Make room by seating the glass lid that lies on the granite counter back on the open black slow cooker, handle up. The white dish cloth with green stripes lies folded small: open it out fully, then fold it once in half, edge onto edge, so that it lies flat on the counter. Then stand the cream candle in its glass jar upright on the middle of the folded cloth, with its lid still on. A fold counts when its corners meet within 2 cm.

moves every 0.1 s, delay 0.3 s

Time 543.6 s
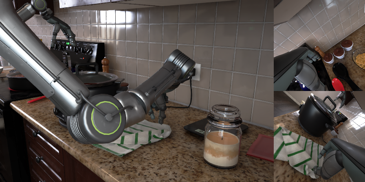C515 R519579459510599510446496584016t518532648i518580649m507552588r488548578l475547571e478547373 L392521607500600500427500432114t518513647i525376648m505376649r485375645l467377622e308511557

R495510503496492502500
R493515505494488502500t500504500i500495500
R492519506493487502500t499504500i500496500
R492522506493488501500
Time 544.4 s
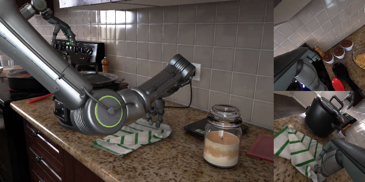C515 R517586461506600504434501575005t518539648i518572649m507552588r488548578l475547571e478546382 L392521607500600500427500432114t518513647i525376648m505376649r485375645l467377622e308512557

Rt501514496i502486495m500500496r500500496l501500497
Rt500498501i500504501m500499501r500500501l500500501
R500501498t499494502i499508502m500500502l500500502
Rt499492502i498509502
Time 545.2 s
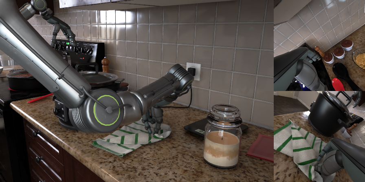C515 R516594461506600502431503572002t518541648i519569648m507552588r488548579l474546571e476546385 L392521607500600500427500432114t518513647i525376648m505376649r485375645l467377622e308511557

R500501498
R503501496501500501500t500497500i498508501
R505502493t500493500i498513501
R507502491t500490500i498517500
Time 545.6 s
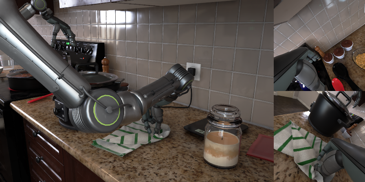C515 R516593461506600502431503572004t518540648i519571649m508552589r488548579l474546571e476546385 L392521607500600500427500432114t518513647i525376648m505376649r485375645l467377622e308512557

R507502491t500489500i499519499
R506502492t500489500i500520499
R506501492499500499500t500489500i500519499
R505501492t500489500i501518499
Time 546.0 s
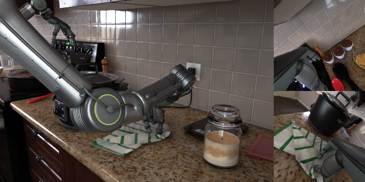C515 R517593460505600503431502572014t518534648i518580650m508552589r488548579l474546571e477546384 L392521607500600500427500432114t518513647i525376648m505376649r485375645l467377622e308512557

R505500492t500489500i501516498
R505500491t500488500i501514498
R506500491499500499500t500488500i501512499
R506499492t500489499i501511499
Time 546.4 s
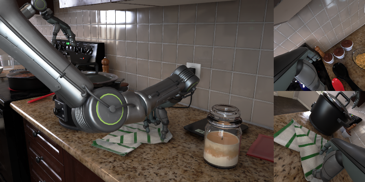C515 R519594458505600503431502572039t518520648i517603648m507552588r488548579l474546571e478545383 L392521607500600500427500432114t518513647i525376648m505376649r485375645l467377622e308512557

R506499492t500489499i500507500
R506499493t500489500i500506501
R505499493i500503501
R505499493i500499501
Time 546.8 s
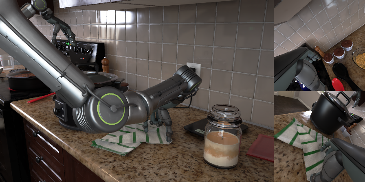C515 R521594456506600502431503572062t518506648i519620646m507552588r488548579l474546571e479545382 L392521607500600500427500432114t518513647i525376648m505376649r485375645l467377622e308511557

R504499494i500496501
Ri499494502
R501500497i499494502
Ri500493502
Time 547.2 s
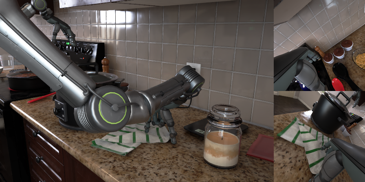C515 R523594454506600502431503572076t518495648i518626647m507552588r488548579l474546571e480544380 L392521607500600500427500432114t518513647i525376648m505376649r485375645l467377622e308511557

Ri500494501
Ri500494501
hold
Ri501496501
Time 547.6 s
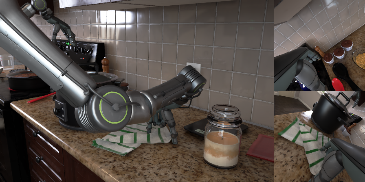C515 R523594453506600502431503572074t518495648i517621649m507552588r488548579l474546571e481543380 L392521607500600500427500432114t518513647i525376648m505376649r485375645l467377622e308511557

hold
R500495498
R500486498
R500483498
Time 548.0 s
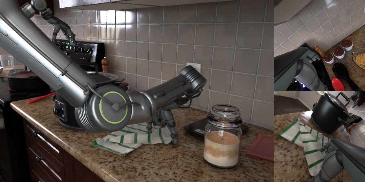C515 R523593453506600502431503572072t518495648i517617649m507552588r488548579l474546571e481543380 L392521607500600500427500432114t518513647i525376648m505376649r485375645l467377622e308512557

R499486499i500501500
R499492499i500502499
hold
hold
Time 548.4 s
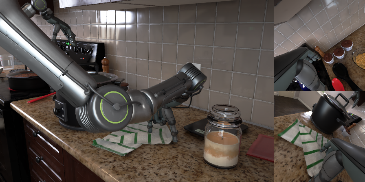C515 R524591453506600502431503572071t518495648i518614650m507552588r488548579l474546571e481543379 L392521607500600500427500432114t518513647i525376648m505376649r485375645l467377622e308512557

hold
R499494498500506500500t500501500i500497500
R497490497500511501500t500505500i500494500
R496489496500517502500t500508500i500491500
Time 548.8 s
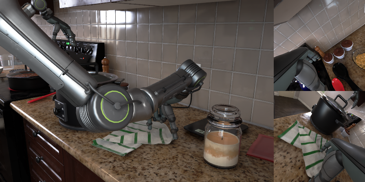C515 R523589453506600501431503572071t518495648i518616649m507552588r488548579l474546571e482543379 L392521607500600500427500432114t518513647i525376648m505376649r485375645l467377622e308511557

R495493495500520502500t500510500i500490500
R495496496500522502500t500510500i500490500
R494498495501522502500t500510500i500490500
R494498496501523502500t500510500i500489500
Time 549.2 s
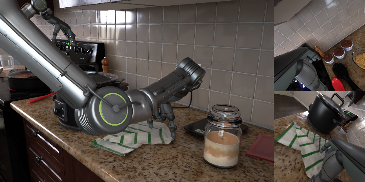C515 R523587453506600500438503578063t518500648i518610649m507552588r488548579l474546571e481544377 L392521607500600500427500432114t518513647i525376648m505376649r485375645l467377622e308511557

R494499495501523502500t500510500i500489500
R494499496501523502500t500509500i500489500
R495499495501522502500t500510500i500495500
R495499496501521502500t500509500i499496500
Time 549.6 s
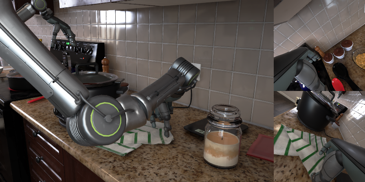C515 R521586451503600499459502591044t518512648i518596649m507552588r488548579l474546571e477548370 L392521607500600500427500432114t518513647i525376648m505376649r485375645l467377622e308511557

R495498496501519501500t500506499i500493499m500500499r500500499l501500499
R496499496501516501500t500499500i500499500m499500500r500499500l501500500
R497499497501512500500t500501500i500499500m500500501
R498499498501507500500t501508499i501494499m500500499r500500499l500500499
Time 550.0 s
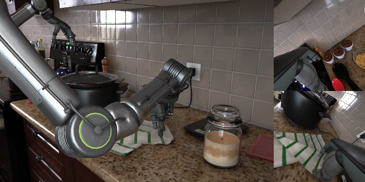C515 R520586450501600499483501599028t518524648i518587649m508552588r488548579l474546571e473551365 L392521607500600500427500432114t518513647i525376648m505376649r485375645l467377622e308512557

Rt500501500i499500500m501500500r500501500l500501500
Rt500499500
Ri499504501m500500501r500500501l500500501
hold
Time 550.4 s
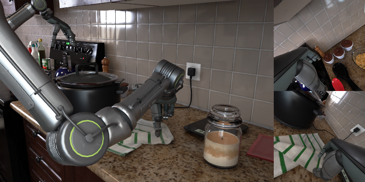C515 R518586450500600500498500600022t518528648i519583649m507552588r488548578l475546571e470553362 L392521607500600500427500432114t518513647i525376648m505376649r485375645l467377622e308512557

hold
R500510498
R500520498
R499525498
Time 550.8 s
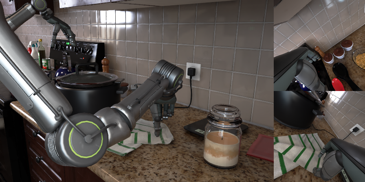C515 R518586450500600501499499600024t518527648i518585649m508552588r488548579l475547571e469554362 L392521607500600500427500432114t518513647i525376648m505376649r485375645l467377622e308512557

R499523499
R499515499
hold
hold
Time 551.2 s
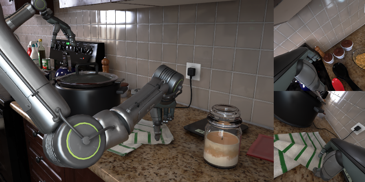C515 R518590450500600500499500600024t518527648i518585649m508552588r488548579l475546571e468555362 L392521607500600500427500432114t518513647i525376648m505376649r485375645l467377622e308512557

hold
hold
R500501500t500502500i500498500
R500501502t500506500i500495500
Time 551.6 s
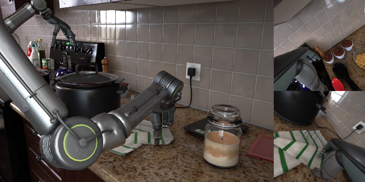C515 R518594450500600501499499600024t518527648i518585649m508552588r488548579l475546571e466555362 L392521607500600500427500432114t518513647i525376648m505376649r485375645l467377622e308511557

R500501503i500495500
R500501503i500494500
R500501503t500505500i500494500
R500501503t500505500i500494500
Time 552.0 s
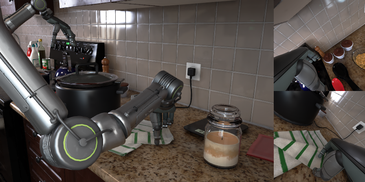C515 R518594450500600501499499600023t518527648i518583649m508552588r488548579l475546571e466555363 L392521607500600500427500432114t518513647i525376648m505376649r485375645l467377622e308512557

R500501503t500505500i500494500
R500501503t500505500i501493500
R500502503t500506500i501493500
R500502502t500505500i501493500
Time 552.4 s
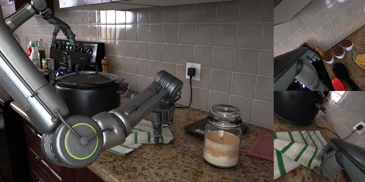C515 R518594452500600501499499600014t518532648i518577650m508552588r488548579l475546571e467555364 L392521607500600500427500432114t518513647i525376648m505376649r485375645l467377622e308512557

R499502502t500506500i501493500
R499502502t500506499i501492499
R499502502t500506500i501492499
R499502501t500505500i501492499
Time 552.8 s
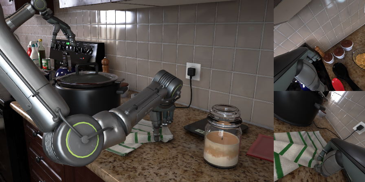C515 R518594453500600501499499600005t518538649i519570650m508552588r488548579l475546571e467555366 L392521607500600500427500432114t518513647i525376648m505376649r485375645l467377622e308512557

Rt500505500i501493498
Rt500506500
R500502499t500508499
Rt500506498i500498499
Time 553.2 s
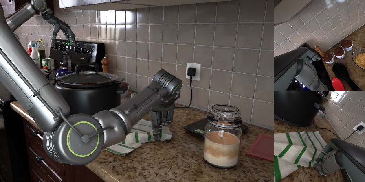C515 R518594454500600501499499600000t518544649i520562650m508552588r488548579l475546571e466555367 L392521607500600500427500432114t518513647i525376648m505376649r485375645l467377622e308512557

Rt501513496i501490497m500500498r500500498l500500498
Rt502519493i503484494m500500496r500500496l501500497
Rt502521492i503482493
R500502499t502523492i503482493m500500496r500500496l501501497
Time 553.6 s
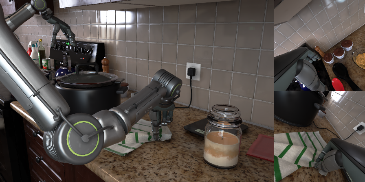C515 R518593454500600500499500600000t517545649i520562649m508552588r488548579l475546571e467555367 L392521607500600500427500432114t518513647i525376648m505376649r485375645l467377622e308512557

Rm500500496r500500497l501501497
Rm500500496r500500497l501501497
R499497500m500500496r500500497l500500497
R498487503498498498500m500500496r500501497l500500497
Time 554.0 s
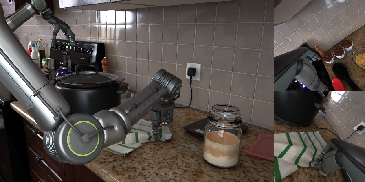C515 R518594455500600500499500600000t518545649i520560649m508552584r489548575l475547568e467555367 L392521607500600500427500432114t518513647i525376648m505376649r485375645l467377622e308512557

R496475508496494497500m500500496r499501497
R494465515494489496500r499501497l500501498
R492463518493487496500m500501498l500501498
R493469518493487496500r500501498
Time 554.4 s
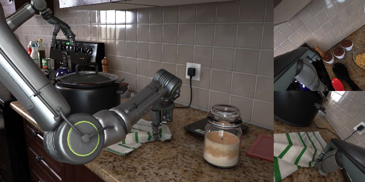C515 R518593455500600500499500600000t518545649i520560649m508552579r489548571l475548564e467555368 L392521607500600500427500432114t518513647i525376648m505376649r485375645l467377622e308512557

R494478514495490498500m500502499r500502499l500501499
R497488508497494499500m500501499r500502499
hold
hold
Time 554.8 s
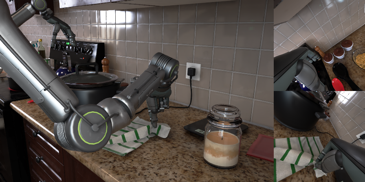C515 R516582460506600493487507599000t517545649i520560649m508553576r488549568l474549561e470552377 L392521607500600500427500432114t518513647i525376648m505376649r485375645l467377622e308512557

hold
hold
hold
hold
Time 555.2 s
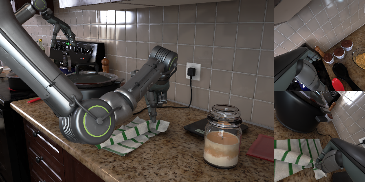C515 R516580462507599491481510598000t517545649i520560649m508554575r488551567l474549561e471551381 L392521607500600500427500432114t518513647i525376648m505376649r485375645l467377622e308512557

R498499502499497501500
R496499505499493502500
R493498510498488503500
R491498514497484504500
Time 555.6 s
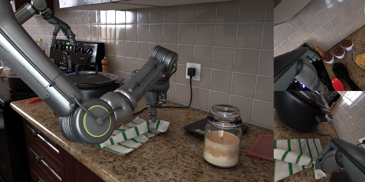C515 R516580462507599491481510598000t517545649i520560649m508554575r488551567l474549561e471551381 L392521607500600500427500432114t518513647i525376648m505376649r485375645l467377622e308511557

R489498519497481505500
R488498520497479506500
R487500520498478506500
R487501519500478507500
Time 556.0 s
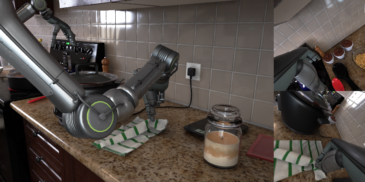C515 R514579465506599490471511595000t517545649i520560649m508554575r488551567l474549561e472549386 L392521607500600500427500432114t518513647i525376648m505376649r485375645l467377622e308512557

R487504516502479508500
R488506514504480510500
R488508513506480511500
R489510512506481512500
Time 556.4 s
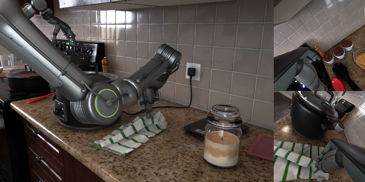C515 R510580472502599488448511585000t517545649i520560649m508554575r488551567l474549561e475544396 L392521607500600500427500432114t518513647i525376648m505376649r485375645l467377622e308512557

R489512512505483511500
R490514513504485510500
R490515513503488508500
R491515511502490506500
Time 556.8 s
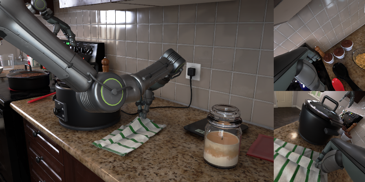C515 R505582477492599492430500571000t517545649i520560649m508554575r488551567l474549561e477539404 L392521607500600500427500432114t518513647i525376648m505376649r485375645l467377622e308511557

R493510507
hold
hold
hold
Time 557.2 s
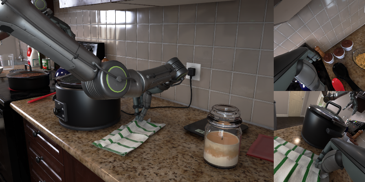C515 R502587482483598493420490559000t517545649i520560649m508554575r488551567l474549561e479532412 L392521607500600500427500432114t518513647i525376648m505376649r485375645l467377622e308511557

hold
R500499498
hold
Rt503520493i503485494m500500501
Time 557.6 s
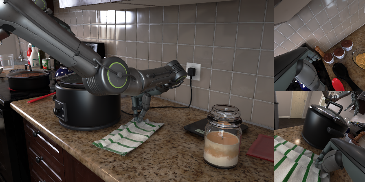C515 R501589483482598493419489557000t517545649i520560649m508554575r488551567l474549561e479531414 L392521607500600500427500432114t518513647i525376648m505376649r485375645l467377622e308511557

Rt502508497i501498499m500499506r500500503l501499502
Rt501494499i498511500m500498510r500497510l501498507
Rt500489499i496519501m500501509r500499507l501498506
Rt501487499i497517499m500500507r500499504
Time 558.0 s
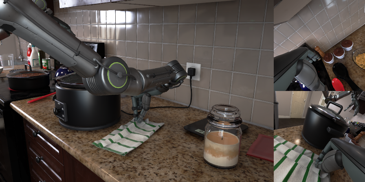C515 R501589483482598493419489557000t517545649i521560649m508554575r488551567l474549561e479531414 L392521607500600500427500432114t518513647i525376648m505376649r485375645l467377622e308511557

Rt500493500i499508500m500500503r500500502l500500502
Ri500500499r500499504l500500502
Rm500499501r500500502
Ri500499500r500500502l500500502
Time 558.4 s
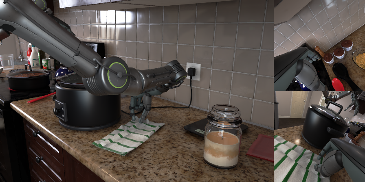C515 R501589483482598493419489557010t518537648i518576650m508553586r488549575l475547567e479531414 L392521607500600500427500432114t518513647i525376648m505376649r485375645l467377622e308511557

hold
R500493497
R501484494l501499501
R502480485502500498500
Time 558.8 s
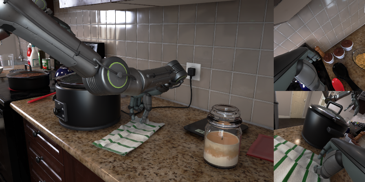C515 R501589483482598493419489557012t518534648i518577649m508552588r488548578l474547569e479531414 L392521607500600500427500432114t518513647i525376648m505376649r485375645l467377622e308511557

R502483472504500496500
R501489458505500494500
R500494448507500493500
R499498445507499492500
